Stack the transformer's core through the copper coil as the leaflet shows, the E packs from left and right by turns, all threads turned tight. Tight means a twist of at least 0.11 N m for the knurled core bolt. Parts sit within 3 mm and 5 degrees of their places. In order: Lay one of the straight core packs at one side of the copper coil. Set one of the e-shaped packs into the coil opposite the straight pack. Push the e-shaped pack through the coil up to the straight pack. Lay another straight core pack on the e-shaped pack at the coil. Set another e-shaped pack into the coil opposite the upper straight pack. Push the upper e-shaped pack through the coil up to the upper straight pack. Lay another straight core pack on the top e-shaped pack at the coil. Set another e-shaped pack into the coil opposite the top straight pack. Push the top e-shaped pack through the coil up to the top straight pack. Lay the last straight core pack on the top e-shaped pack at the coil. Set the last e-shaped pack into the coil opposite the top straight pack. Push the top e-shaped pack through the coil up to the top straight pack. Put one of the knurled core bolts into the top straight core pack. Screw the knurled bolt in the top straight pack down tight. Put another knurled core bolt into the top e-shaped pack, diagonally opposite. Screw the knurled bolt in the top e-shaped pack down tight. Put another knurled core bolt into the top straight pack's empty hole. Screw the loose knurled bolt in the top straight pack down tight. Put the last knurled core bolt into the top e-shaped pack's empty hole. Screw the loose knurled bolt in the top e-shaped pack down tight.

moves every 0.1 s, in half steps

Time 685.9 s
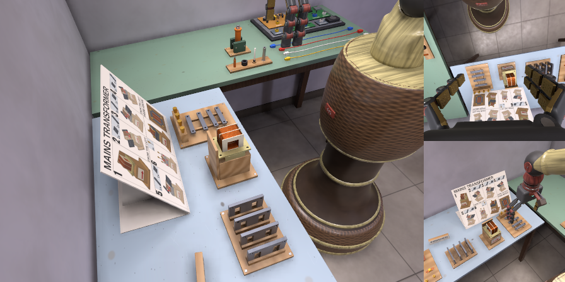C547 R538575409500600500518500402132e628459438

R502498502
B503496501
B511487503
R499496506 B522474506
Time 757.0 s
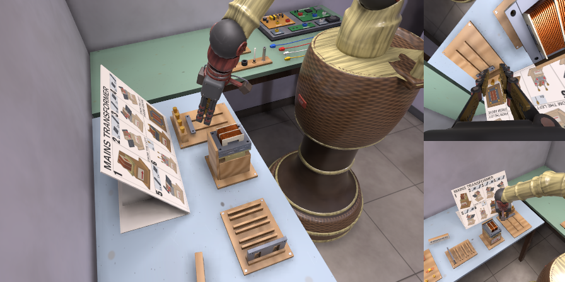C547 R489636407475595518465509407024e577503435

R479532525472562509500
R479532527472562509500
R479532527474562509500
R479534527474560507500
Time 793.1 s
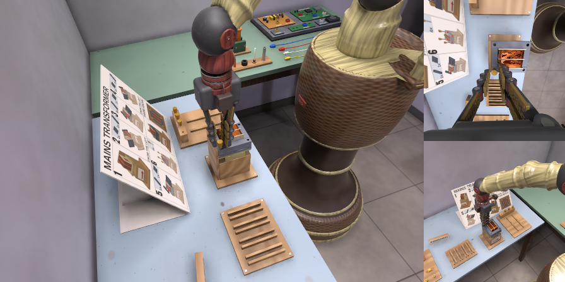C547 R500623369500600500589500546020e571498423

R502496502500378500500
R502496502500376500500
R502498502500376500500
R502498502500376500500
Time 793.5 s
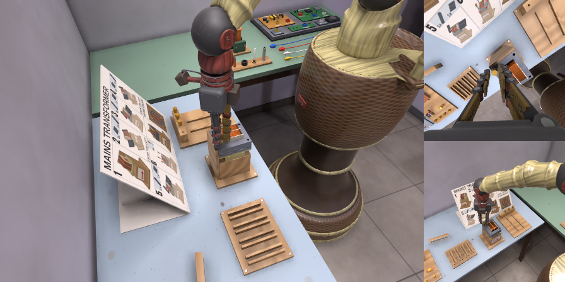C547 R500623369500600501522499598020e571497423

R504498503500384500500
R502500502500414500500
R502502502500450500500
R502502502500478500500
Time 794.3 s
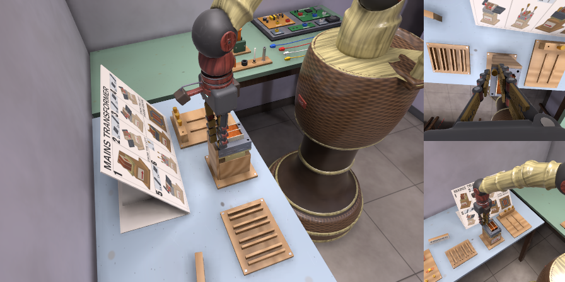C547 R500624369500600501458499591020e571497422

hold
R502494502
hold
hold
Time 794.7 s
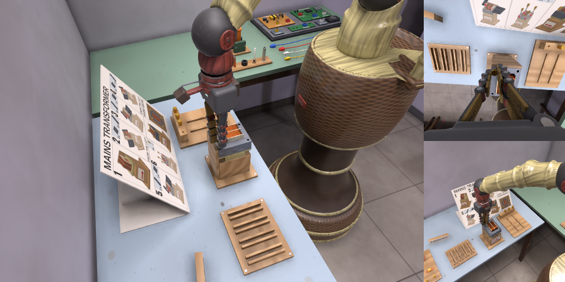C547 R500624369500600500458500591013e571497423

hold
hold
R502494502500548500500
R502494502500598500500
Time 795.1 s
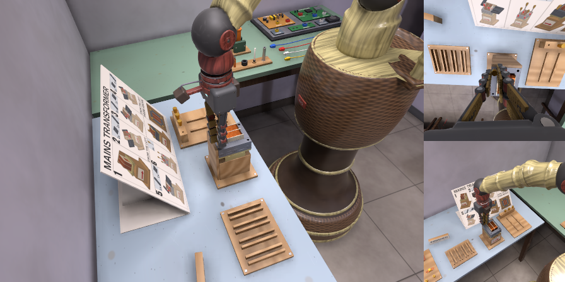C547 R500624369501600500468500595012e571497423

R502494502500624500500
R502494502500624500500
R502494502500624500500
R502494502500626500500
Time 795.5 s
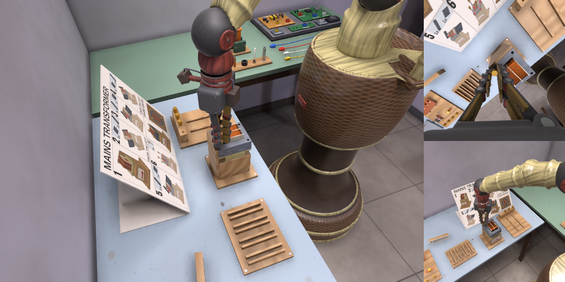C547 R500624369500600500552500585012e571497423

R504494503500626500500
R504494503500624500500
R504494503500624500500
R504494503500626500500
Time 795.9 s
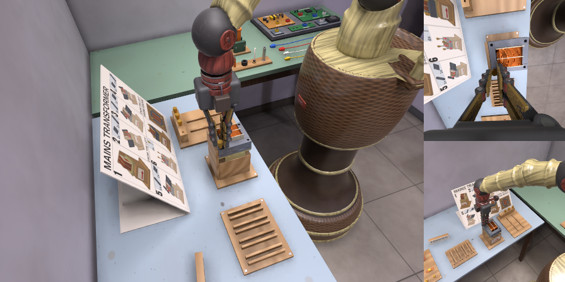C547 R500624369500600500599500514012e570496423

R504494503500626500500
R504494503500626500500
R504494501500624500500
R502494500500624500500
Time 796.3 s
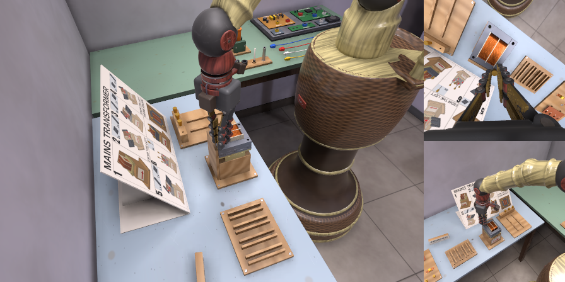C547 R500624370500600500573500432012e570496422

R502494500498626500500
R502494500498626500500
R502494500500626500500
R502494500500624500500
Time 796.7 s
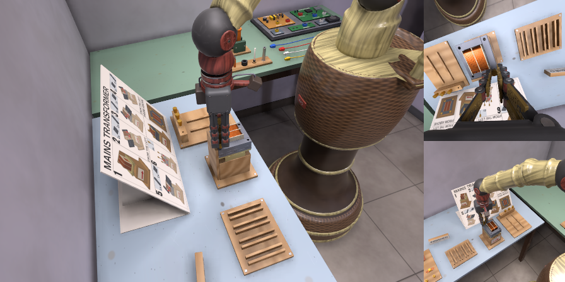C547 R500624370500600501494501400012e570495422

R502494500500624500500
R502494500500626502500
R502494500500626502500
R502494500500624502500
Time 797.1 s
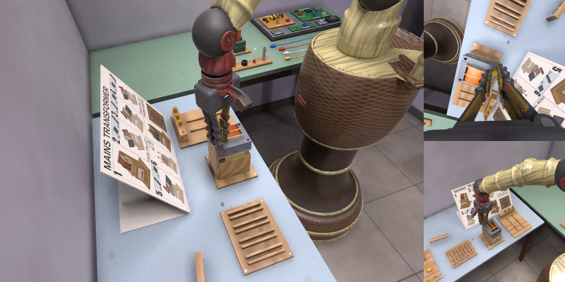C547 R500624369500600501419501442012e570495422

R502494502498624502500
R502494502498626502500
R502494502500626500500
R502494502500620500510
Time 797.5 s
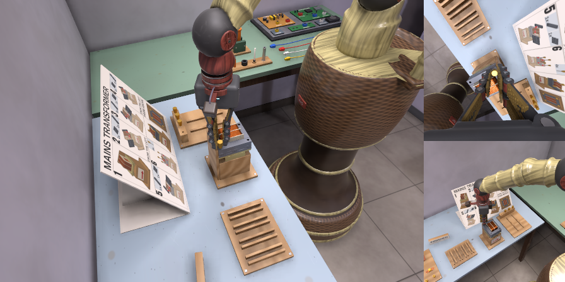C547 R500624369500600501403500526012e569495422

R502494502500590500508
R502494502500552500500
R502494502500512500500
R502494502500480500500
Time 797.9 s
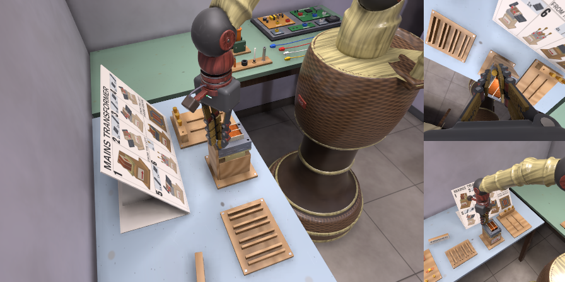C547 R500624369501600501422500563020e569494422

R502496502500436500500
R502494502500400500500
R502496502500382500500
R502496502500378500500
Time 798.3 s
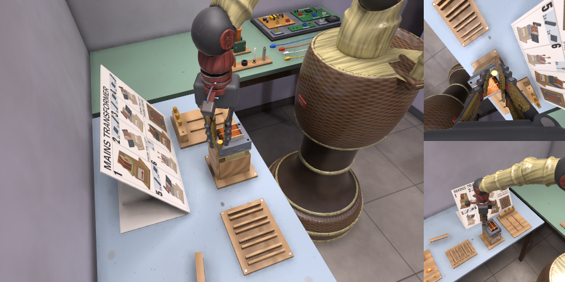C547 R500623369500600501400500508020e569494422

R502496502500376500500
R502496502498376500500
R503496505498376500500
R503498505500376500500
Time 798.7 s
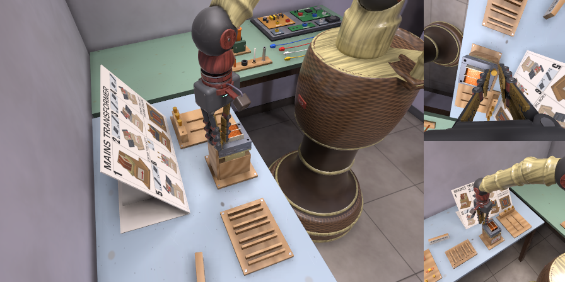C547 R500623369500600500430500429020e569494422

R502496502500378500500
R500496500500378500500
R500496502500376500500
R502496502500376500500
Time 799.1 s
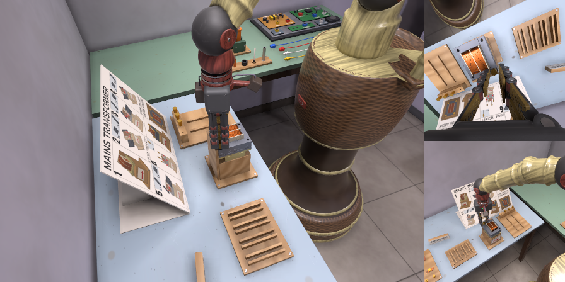C547 R500623369500600500509500400020e569493422

R504496503500376500500
R502496502500378500500
R502498502500378500500
R502498502500376500500
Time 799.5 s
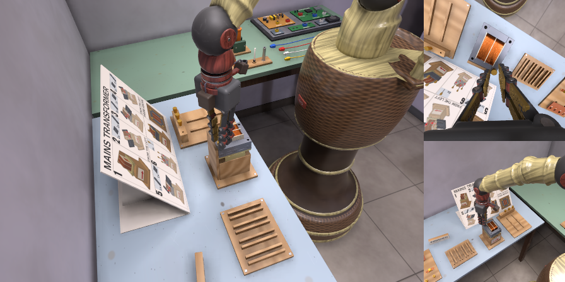C547 R500623369500600500582500442020e569493421

R502496502500376500500
R502496502500376500500
R501496504500376500500
R501496504500378500500
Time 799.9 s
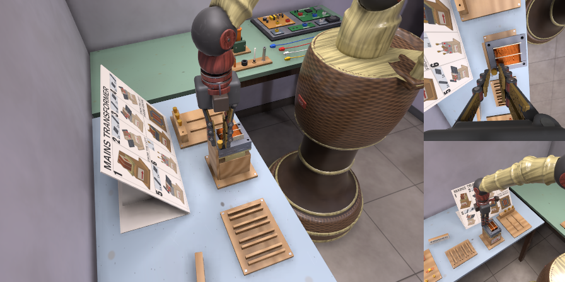C547 R500623369500600501597499526020e569493421

R502496502500378500500
R502496502500376500500
R502498502500376500500
R502498502498376500500
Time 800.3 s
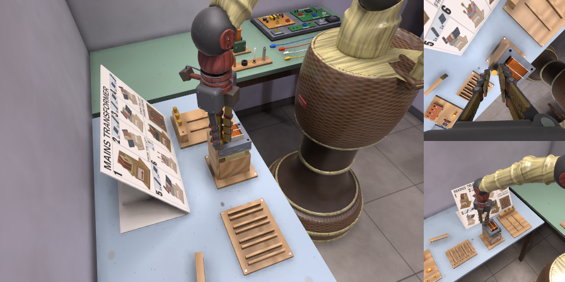C547 R500623369500600501542499591020e569493421

R504500503500378500500
R502498502500384500487
R502496502500414500500
R502496502500450500500
